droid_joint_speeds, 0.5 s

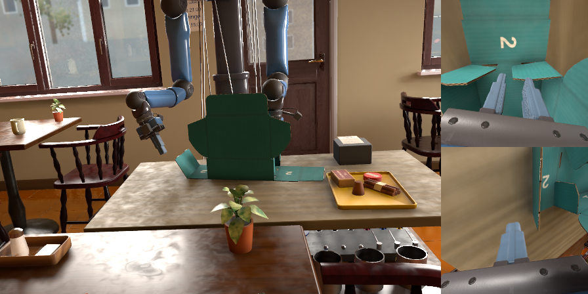R joints 26 -7 104 30 -94 -13, 420 -256 93, 26 43 -86, 11 88 47, 0. L joints -7 4 95 1 -94 -106, 479 160 82, 9 -3 -100, 91 -40 9, 29. Torso joints 743. Base. Camera 1863 85 484, -96 -8 -26, -6 100 -7

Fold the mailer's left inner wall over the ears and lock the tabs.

[-0.20, -0.07, 0.23, -0.15, -0.18, -0.27, 0.57, 0.00, 0.01, -0.01, 0.00, 0.00, 0.00, 0.80, 0.000, 0.000, 0.000, 0.000]
